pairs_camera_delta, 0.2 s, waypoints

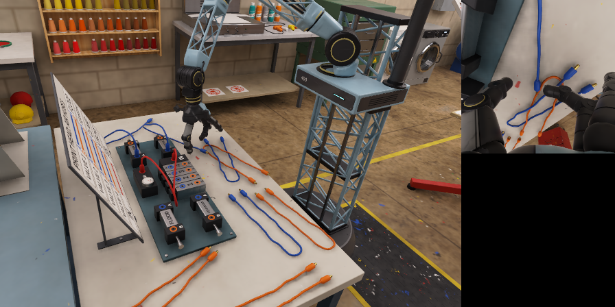R -134 -49 1357, 7 86 51, 52 -46 72, 59, tips 0 -63 177, 30 122 159, 0 19 158, -30 122 159. Base. Camera 746, 8 -84 -54

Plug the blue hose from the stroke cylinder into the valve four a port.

grip=+4 thumb thumb_x=+0 thumb_y=+2 thumb_z=-1 index index_x=+0 index_y=+3 index_z=-2 middle middle_x=+0 middle_y=+5 middle_z=+2 ring ring_x=+0 ring_y=+3 ring_z=-3 | base forward=+0 left=+0 turn_left=+0.0
